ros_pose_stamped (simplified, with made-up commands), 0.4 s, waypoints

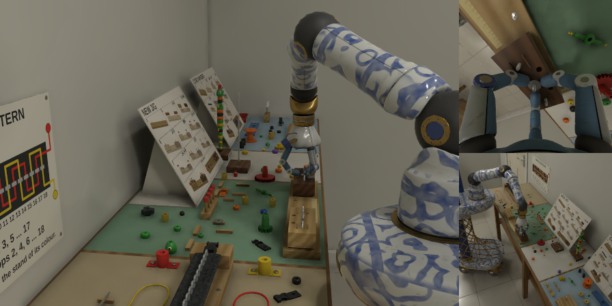R 291 -521 58, -3 -1 -100, 50 -87 -1, 24, tips 0 -19 132, 16 9 131, -20 11 132. Base. Camera 294 818 503, 15 -95 -27, -99 -15 -1
pose: {position: {x: 0.2909, y: -0.5212, z: 0.0579}, orientation: {x: 0.966, y: 0.258, z: -0.017, w: 0.001}}
gripper: {position: 0.0243}
thumb: {thumb_x: 0.0000, thumb_y: -0.0193, thumb_z: 0.1319}
index: {index_x: 0.0157, index_y: 0.0091, index_z: 0.1313}
middle: {middle_x: -0.0200, middle_y: 0.0112, middle_z: 0.1324}
base: {forward: 0.0000, left: 0.0000, turn_left: 0.000}

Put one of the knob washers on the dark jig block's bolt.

pose: {position: {x: 0.2925, y: -0.5197, z: 0.0738}, orientation: {x: 0.966, y: 0.258, z: -0.017, w: 0.001}}
gripper: {position: 0.0320}
thumb: {thumb_x: 0.0000, thumb_y: -0.0226, thumb_z: 0.1318}
index: {index_x: 0.0197, index_y: 0.0111, index_z: 0.1323}
middle: {middle_x: -0.0236, middle_y: 0.0137, middle_z: 0.1335}
base: {forward: 0.0000, left: 0.0001, turn_left: 0.000}
